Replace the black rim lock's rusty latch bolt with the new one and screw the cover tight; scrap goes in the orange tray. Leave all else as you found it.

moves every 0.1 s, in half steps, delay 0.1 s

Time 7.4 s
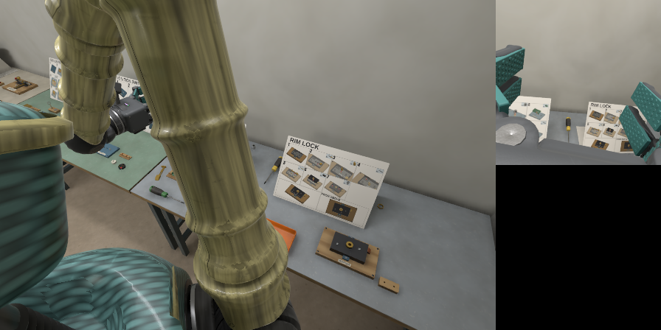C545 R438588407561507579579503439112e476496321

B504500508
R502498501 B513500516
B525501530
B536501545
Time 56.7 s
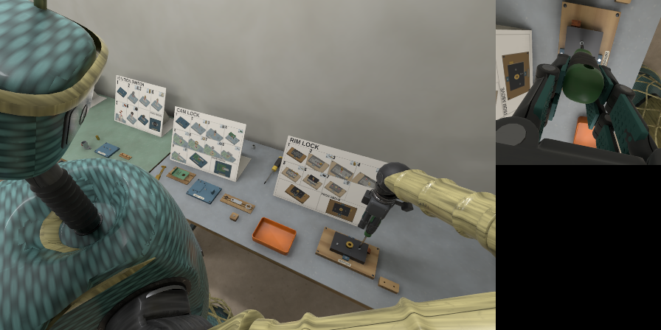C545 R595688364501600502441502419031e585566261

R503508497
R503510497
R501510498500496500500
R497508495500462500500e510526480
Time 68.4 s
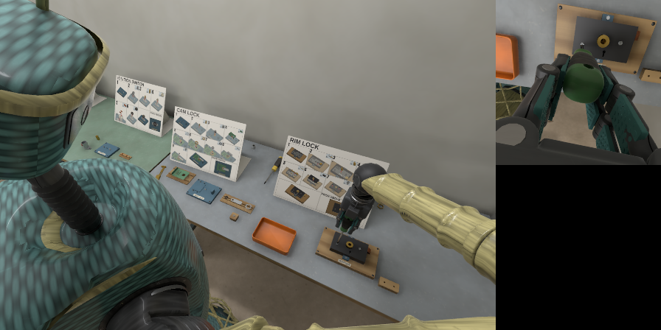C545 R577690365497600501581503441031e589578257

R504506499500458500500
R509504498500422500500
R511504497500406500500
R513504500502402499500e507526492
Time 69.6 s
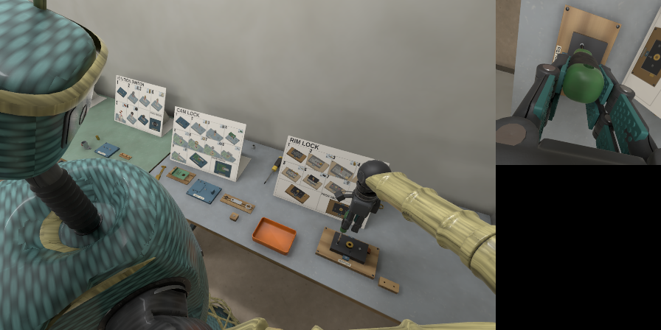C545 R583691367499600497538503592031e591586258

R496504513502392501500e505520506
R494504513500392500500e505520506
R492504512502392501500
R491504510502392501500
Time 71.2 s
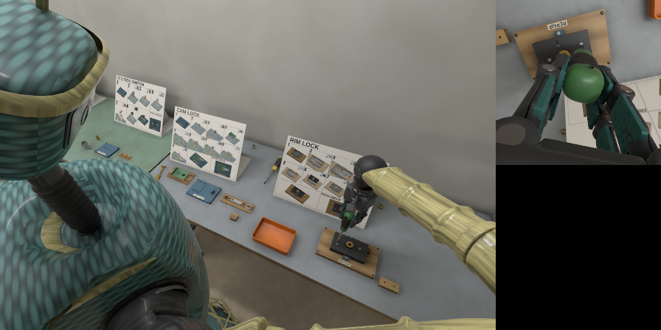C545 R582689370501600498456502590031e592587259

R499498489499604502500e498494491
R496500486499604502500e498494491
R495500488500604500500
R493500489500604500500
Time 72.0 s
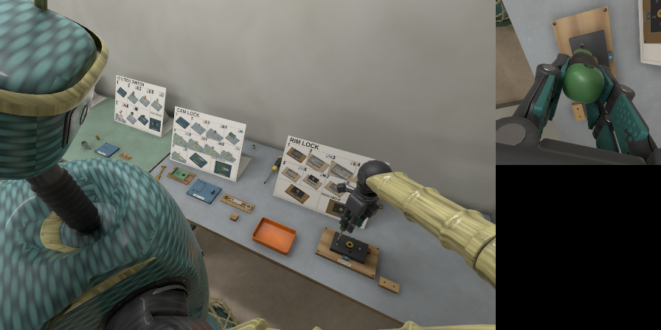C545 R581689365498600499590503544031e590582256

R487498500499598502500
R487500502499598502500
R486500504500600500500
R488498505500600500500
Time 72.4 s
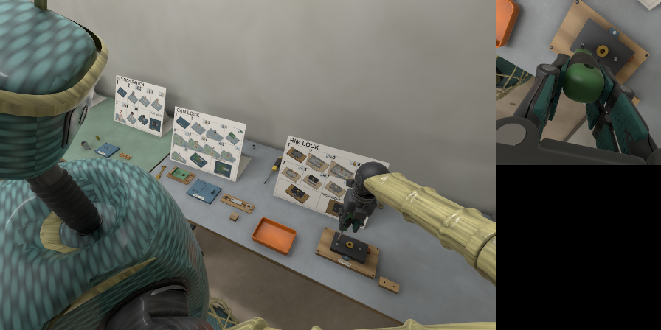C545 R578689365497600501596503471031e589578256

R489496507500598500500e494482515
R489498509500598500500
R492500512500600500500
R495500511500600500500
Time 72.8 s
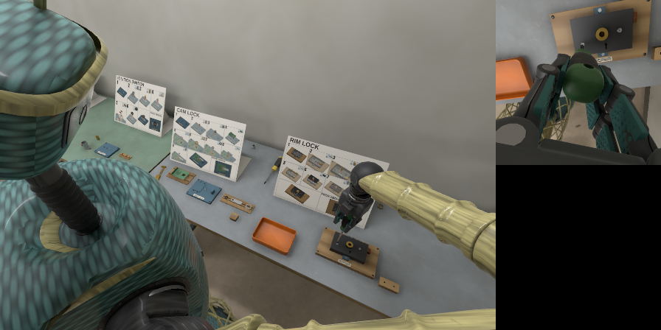C545 R576688366499600502551503414031e588574259

R497498512500598500500
R497498512500596500500
R500498508500566500500
R499500504500526500500e498500506
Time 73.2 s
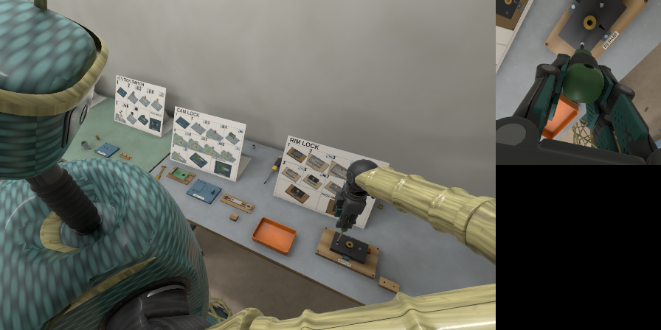C545 R575688369501600503479503402031e585567265

hold
hold
hold
hold
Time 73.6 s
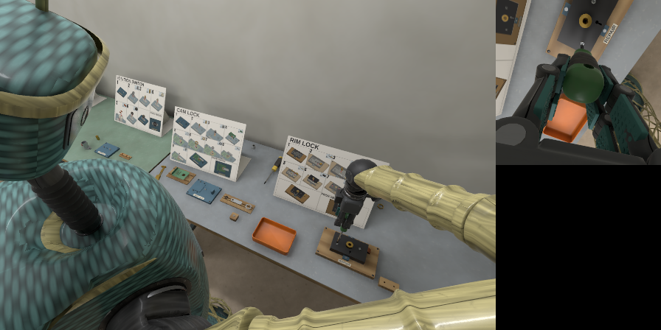C545 R575689369501600503468503405031e585567266

R502504501
R504510499
R502512499
R500510500500494500500
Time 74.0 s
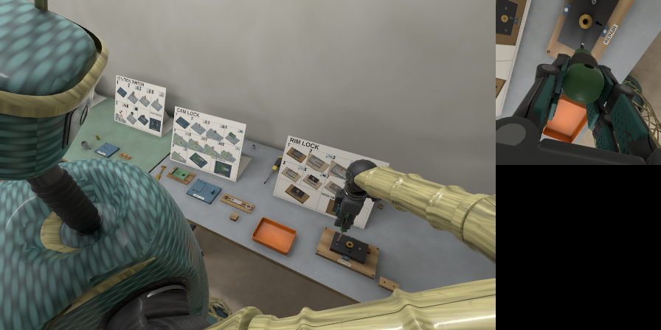C545 R575690369501600503469503405031e585568266

R499506496500460500500
R498506491500422500500
R501506488502404501500
R503506488502400501500
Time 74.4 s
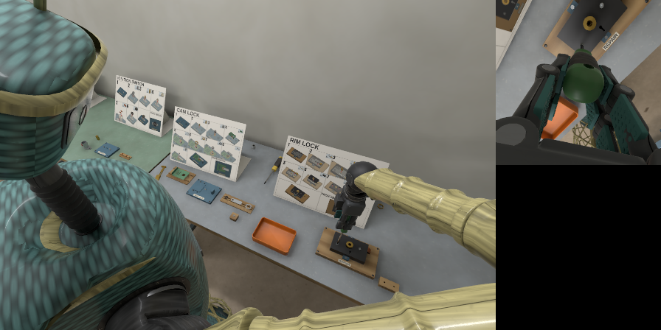C545 R575690368501600502497502400031e586570264

R505506489500398500500
R507506492500400500500
R508506494500400500500
R510506495502400501500
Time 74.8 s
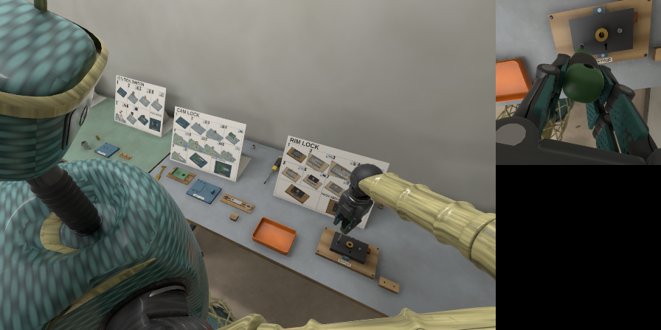C545 R576690366498600502566502424031e588575259

R511506497502400501500
R511506499502400501500
R512506501502400501500
R512506503502398501500
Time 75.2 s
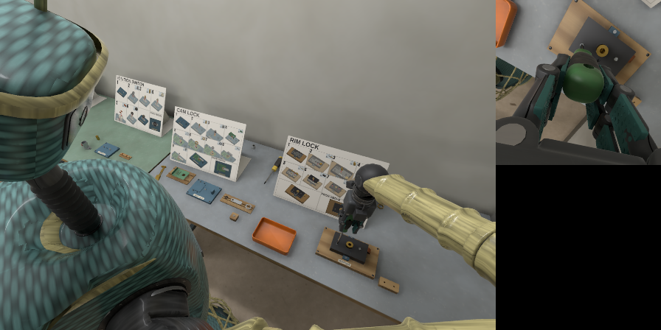C545 R579690364497600500599503488031e589580257

R508506507502398501500
R508506509502400501500
R507506511502400501500
R505506512502398501500
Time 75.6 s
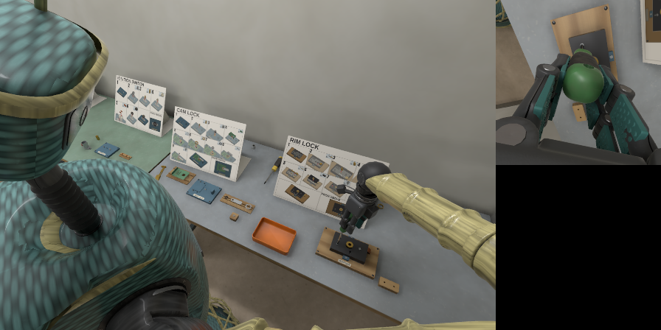C545 R582690365498600498581503559031e590583257

R503506511502394501500e507526504
R502506513501394502500
R500506515501394502500
R496506513501394502500
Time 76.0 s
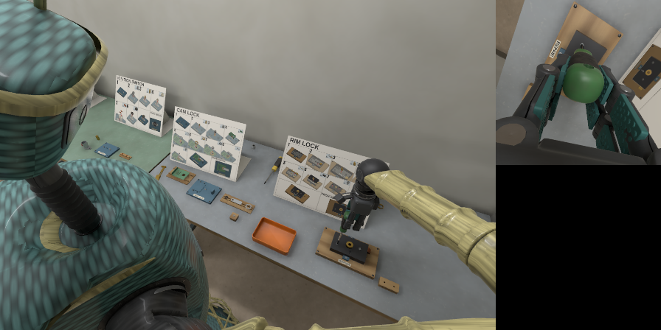C545 R583690368500600496516504599031e591586259

R494506513502392501500
R490506512502392501500
R488506511501390502500
R487506509501390502500
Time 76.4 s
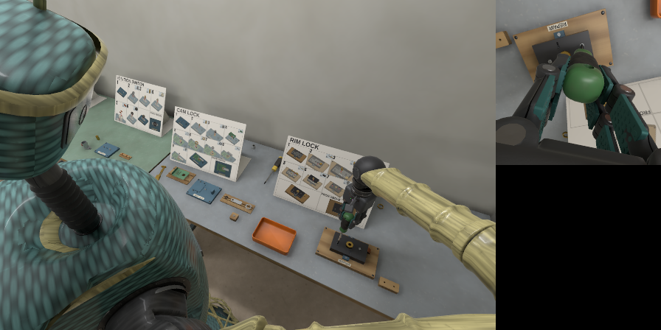C545 R582690371502600497441504581031e592588261

R486506506501390502500
R489502503501412502500
R494492500501454502500
R500486500499506502500e500500492
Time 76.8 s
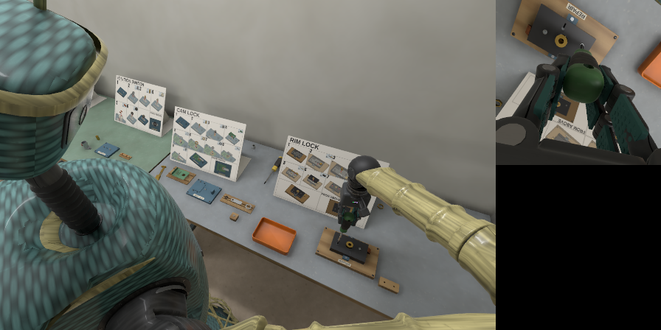C545 R579690372503600499402504519031e592589261

R506488500499560502500e500500500
R509496497500596500500
R510498495500606500500
R511498493498606499500
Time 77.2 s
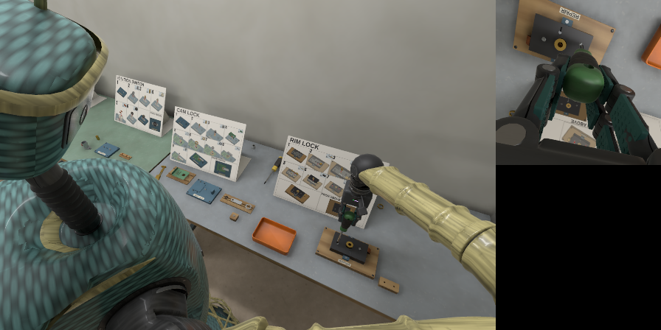C545 R581689371502600498414503551031e592589260

R507500490498606499500
R505500489500608500500e498494491
R501498488500608500500
R500498487500604500500
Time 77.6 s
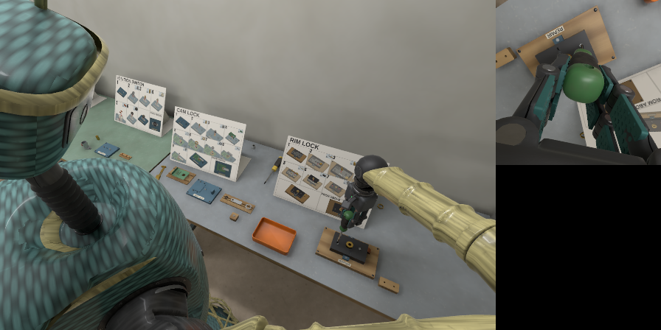C545 R582689369500600497477503597031e591587259

R498498487500602500500
R495500488499602502500
R493500489499604502500
R490498491500604500500e496488493
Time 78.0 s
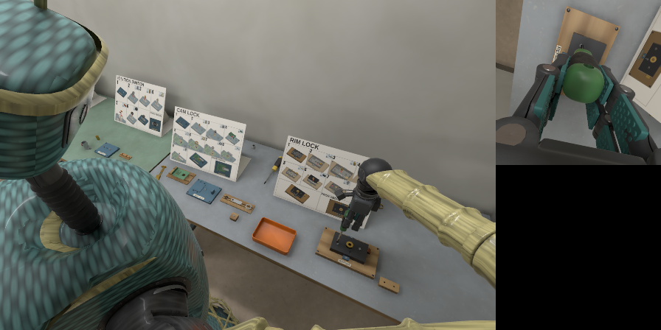C545 R582689366498600498552503585031e591584257

R488498492498602499500e496488493
R487500494499600502500
R486498498500600500500
R485498500500600500500
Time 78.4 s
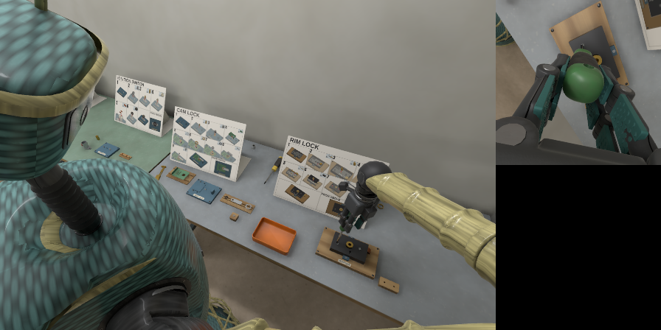C545 R580689365497600500597503525031e590581256

R485500502500600500500
R486498504500598500500
R488498505499598502500e494482513
R489498507499598502500e494482515
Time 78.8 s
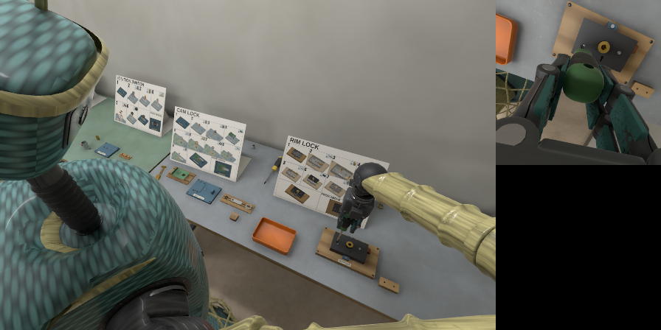C545 R577689365498600502588503452031e588575258

R491498510500600500500e492478521
R492500512498600499500
R494498513500598500500
R497498512500598500500
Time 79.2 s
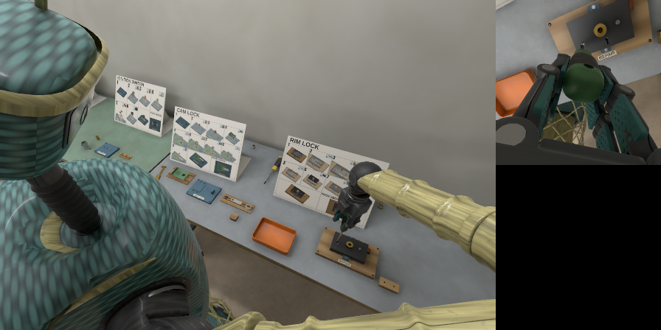C545 R575689367499600503532503405031e586570262

R499498512500594500500
R500500508500562500500
R499498504500524500500
hold
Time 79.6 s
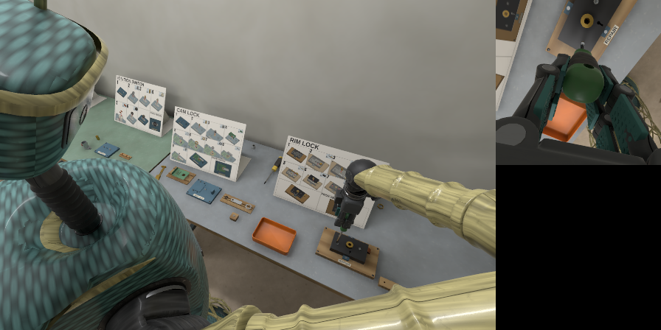C545 R575689369501600503470503405031e584565267

hold
R500500500
hold
hold
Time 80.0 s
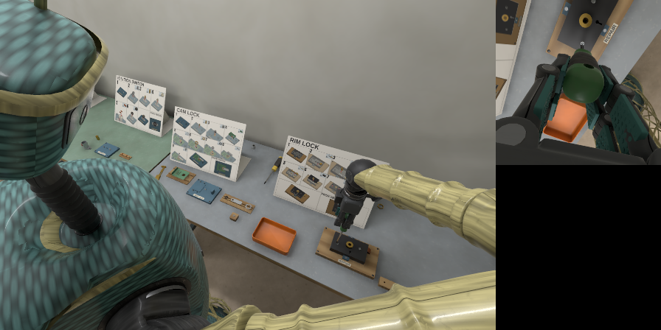C545 R575689369501600503468503405031e584565267

R500500500
hold
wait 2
R502504501
R504508499
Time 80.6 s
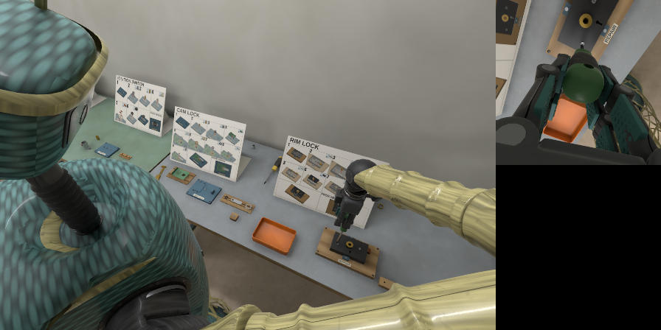C545 R575689369501600503468503405031e584565267

R502510499
R500510500501494498500
R499508496501460498500
R501508490500422500500e514530475
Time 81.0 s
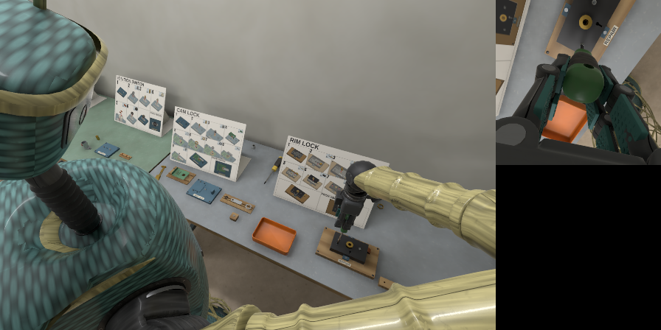C545 R575690369501600502474503404031e584566268

R503508488500404500500e516536467
R506508487502400501500
R506508487502400501500
R507508492501400498500
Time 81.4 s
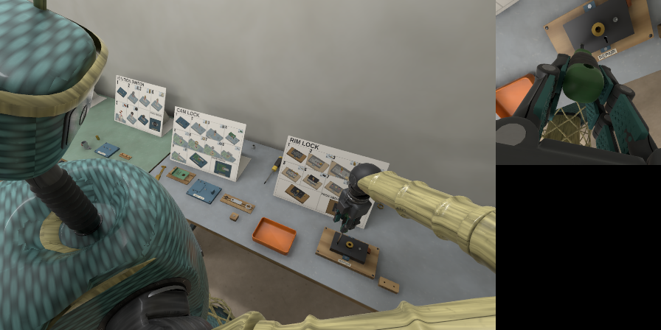C545 R576690366499600503542503409031e587572262

R508508494501400498500
R512508495500400500500
R514508496502398501500
R513508498502400501500
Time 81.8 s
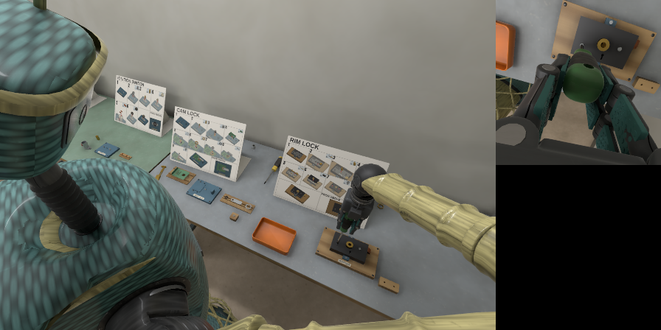C545 R578690365497600501592503462031e588576258

R510508501502400499500
R509508505501400498500
R510508507500400500500
R510508507502400501500
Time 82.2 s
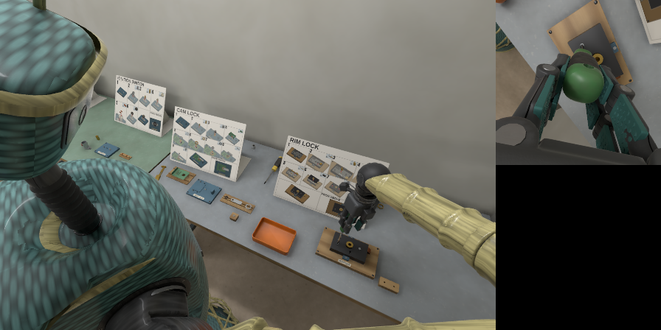C545 R581690365498600498594503535031e590580257

R508508509502398501500
R505508510502396501500
R504508514502396501500
R502508513502396501500
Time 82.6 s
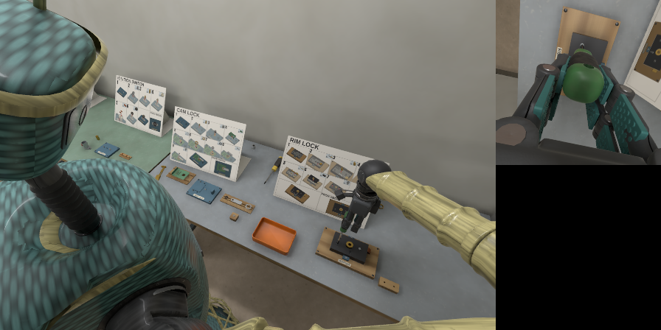C545 R583690367499600497544503590031e591583259

R500508515502396501500e505524510
R496508513502394501500e505520506
R494508513502392501500e505518506
R492508512502390501500e505520506
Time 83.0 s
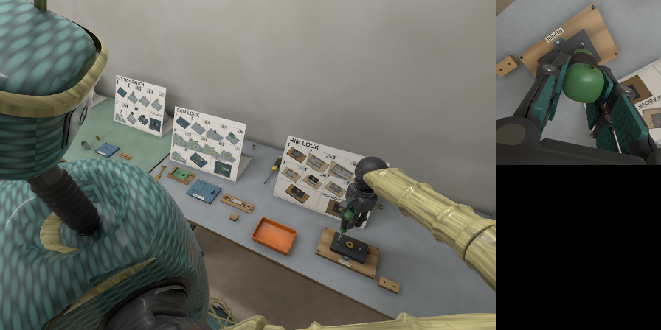C545 R583690370501600496468504595031e591586261

R490508512500390500500
R488508507500390500500
R486508504502390501500
R489504503502412501500
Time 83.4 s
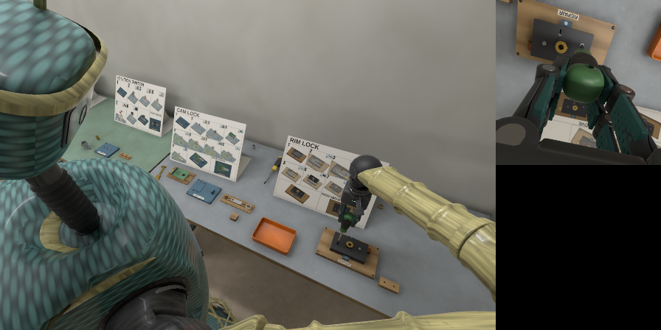C545 R580690372503600498409504542031e592589262

R496494501499454502500
R502488501499506502500
R506488500500560500500
R507494496500596500500e498492499
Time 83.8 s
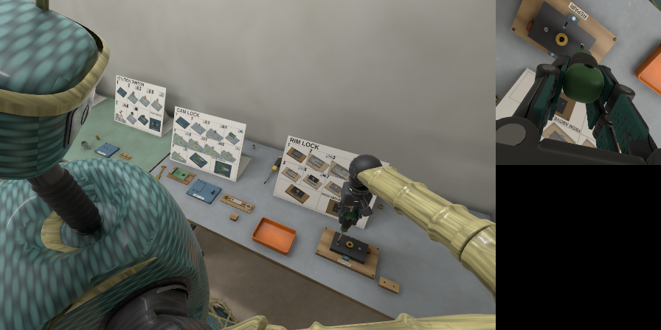C545 R580689372503600499403503524031e592589261

R508498494500606500500
R511500493500606500500
R509500490500608500500
R505498489500608500500e498494491
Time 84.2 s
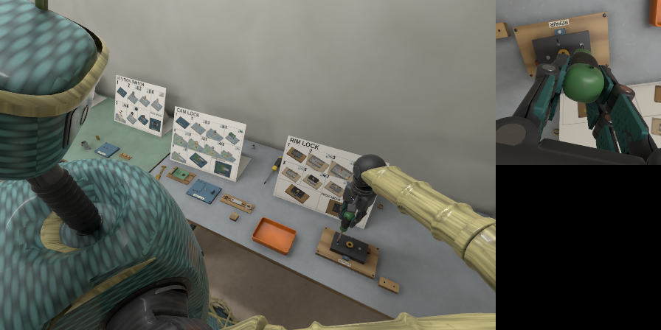C545 R582689370501600497449503586031e591586261

R501498488500606500500
R500500487499604502500
R498500487499604502500
R495498488498604499500
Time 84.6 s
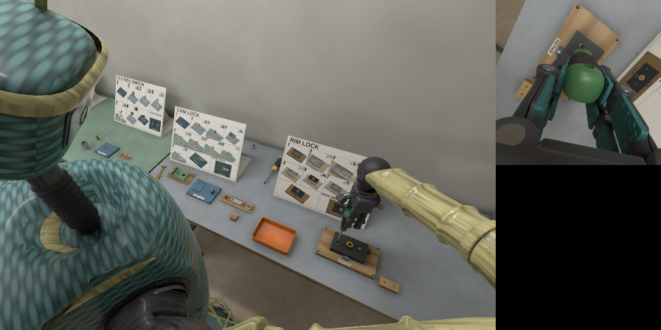C545 R583689368499600497526503597031e591584259

R493498489498602499500
R488498490500602500500e497488491
R488500492500604500500
R487498494500602500500
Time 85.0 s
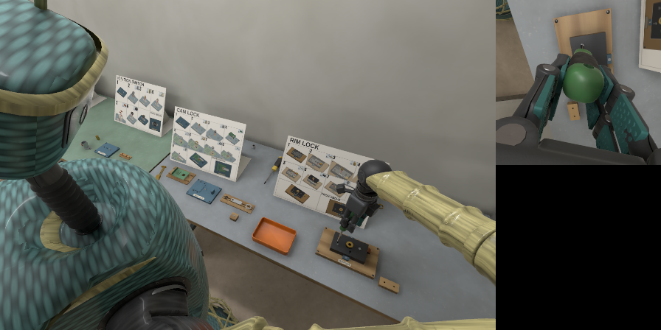C545 R581689365498600498586503551031e590581257

R486498498500600500500
R485500500500598500500
R487498502500598500500
R487498502500600500500e494482507
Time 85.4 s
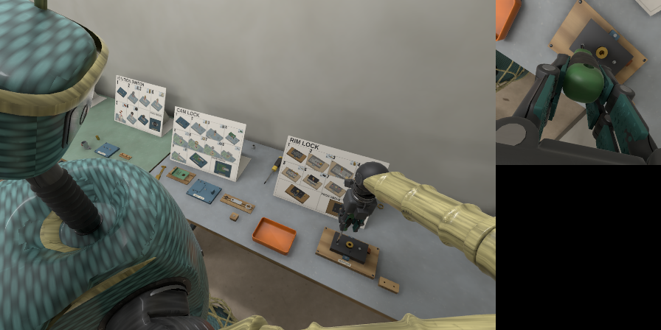C545 R578689365498600501598503478031e588576257

R488498505500600500500
R489500509500598500500
R490500512500598500500
R490498512500600500500
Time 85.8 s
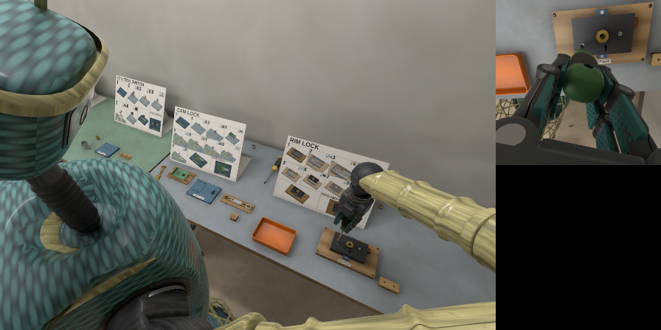C545 R576689366499600502557503418031e587572260

R493498510500600500500
R497498512500600500500e488474526
R500498513500594500500
R502500509500560500500
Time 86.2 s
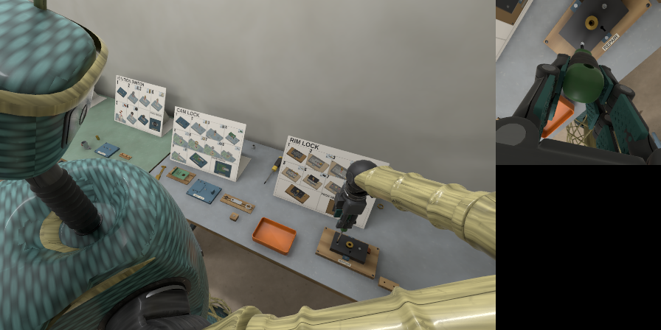C545 R575689369501600503486503401031e584565266

R499500504500524500500
hold
hold
hold
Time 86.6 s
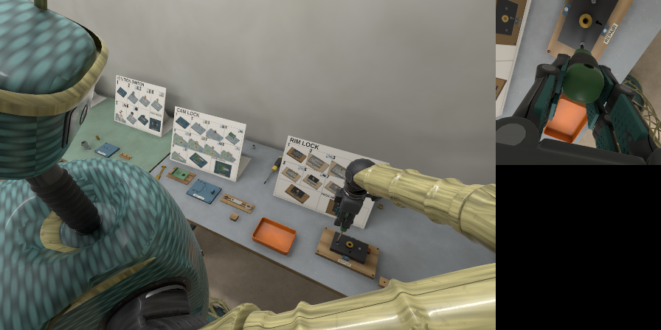C545 R575689369501600503468503405031e583563269

hold
R501504498
R503508497
R502510499
R502510501501492498500
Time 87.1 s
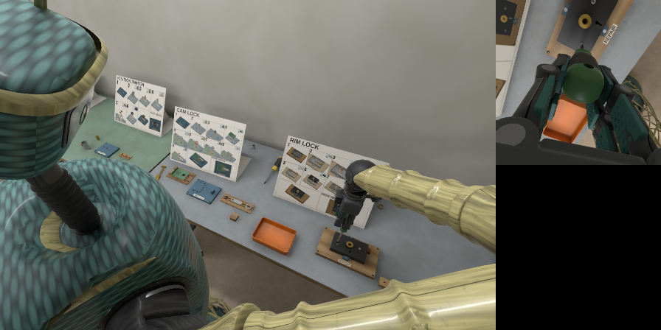C545 R575690369501600503468503405031e583564268

R499508496500458500500
R501510490500422500500
R502508486500404500500
R504508487502400501500
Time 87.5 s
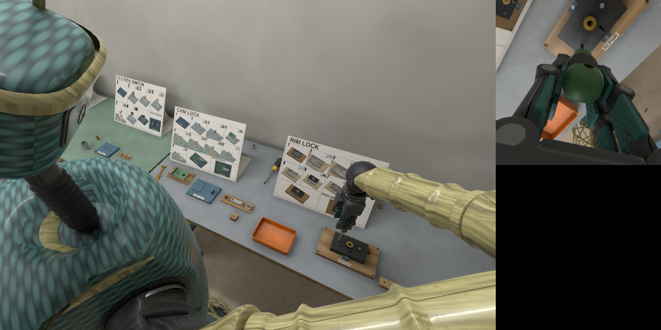C545 R575690368501600502498502400031e585566266

R505508489500400500500
R507508492500400500500
R511508493500400500500
R510508495500400500500
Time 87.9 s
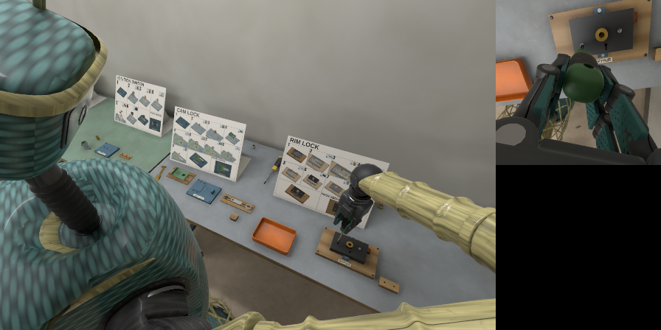C545 R576690366499600502566503425031e587572260

R512508495502400501500
R513508498502400501500
R512508501502400501500
R512508503501400498500
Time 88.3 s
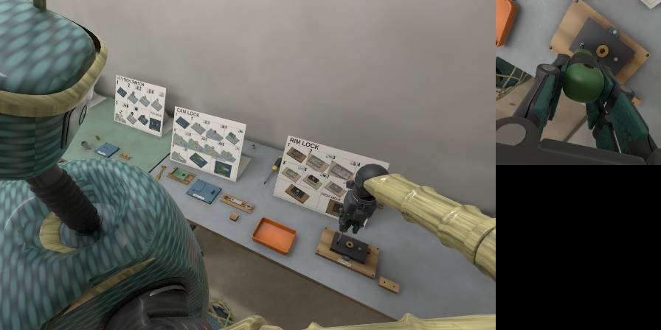C545 R579690364497600500599503489031e589577257

R511508505502398501500
R510508507502396501500
R507508511502396501500
R507508512502396501500
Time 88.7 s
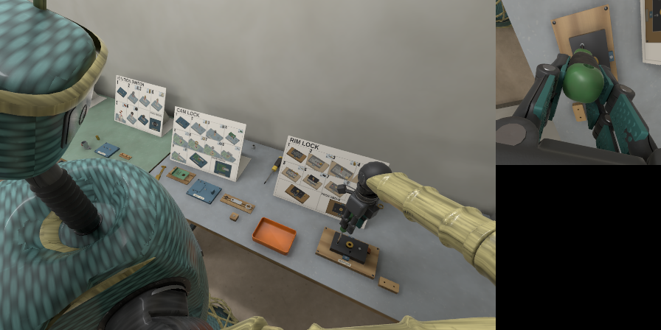C545 R582690365498600498580503560031e590581258

R504508514502394501500
R500508513502394501500
R499508512502396501500
R496508513502394501500e506526508
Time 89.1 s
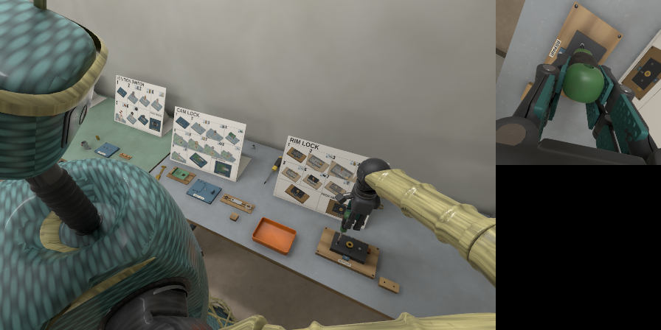C545 R583690368500600496514504599031e591584260

R494508513500392500500
R492508512500390500500
R491508510499390502500
R488508507499390502500
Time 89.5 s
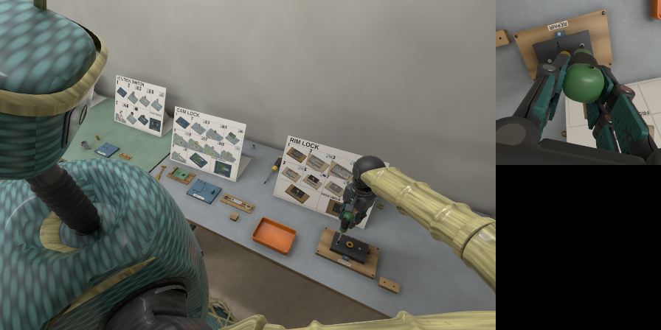C545 R582690371502600497439504579031e591587262

R486508504502392501500
R489502503500414500500
R494492500499458502500
R502488501499512502500
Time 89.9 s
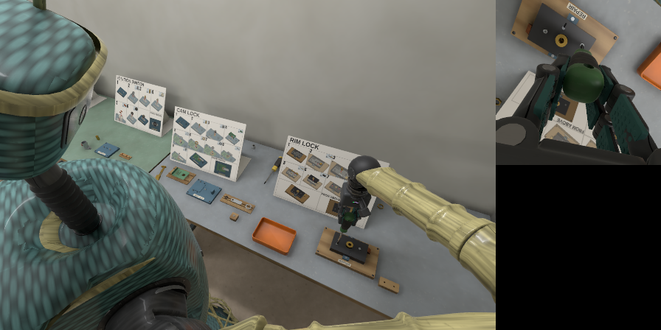C545 R579690372504600499402504517031e592588261

R507490498500566500500
R509496497500598500500e498492499
R510498495500606500500e499496498
R511498493500606500500e499494498
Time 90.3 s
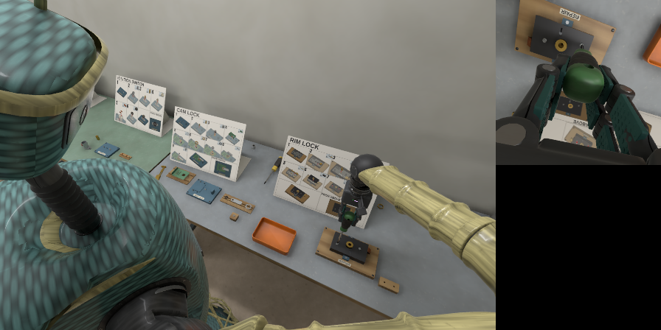C545 R581689371502600498415503553031e591587261

R507498490500608500500
R503498488500608500500
R501500488500606500500
R500500487499604502500
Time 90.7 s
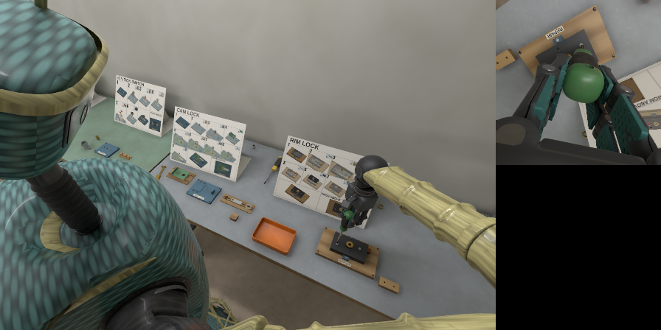C545 R582688369501600497480503598031e591584260

R498500487499604502500
R495498488500602500500e497490491
R493498489500602500500
R488500490500604500500
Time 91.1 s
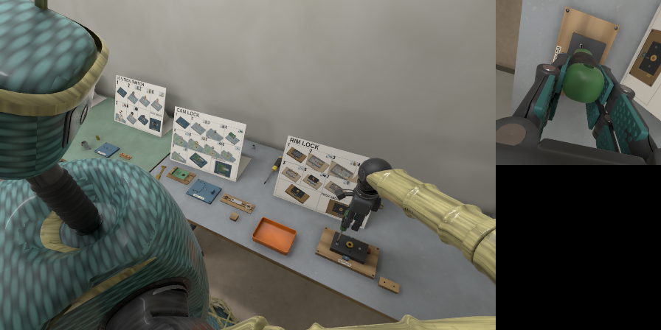C545 R582689367498600498554503584031e590582258

R488498492499602502500
R487498494499602502500
R487500496500600500500
R485498500500600500500
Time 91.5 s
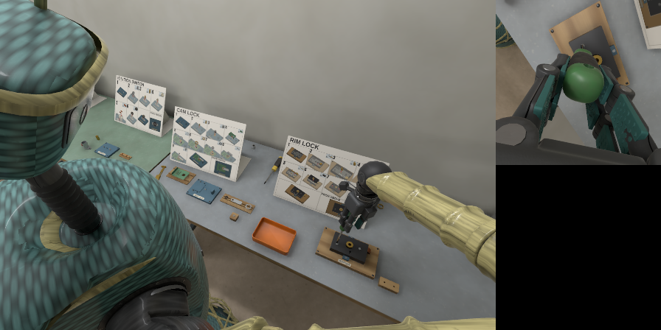C545 R580689365497600500597503523031e589578257

R487498502500598500500e494482507
R488498505500598500500
R488500507499598502500
R487500509499598502500
